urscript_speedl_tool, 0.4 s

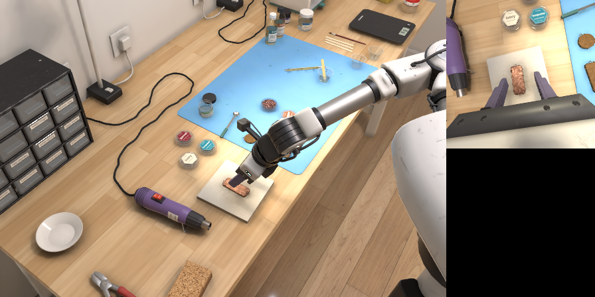R 47 825 683, -40 88 25, 53 0 85, 55. Camera 886, 0 73 68, 100 0 0

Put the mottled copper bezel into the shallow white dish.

speedl(in_tool([-0.017, -0.025, 0.064, -0.05, 0.00, 0.10]), a=5)
rq_move(127)
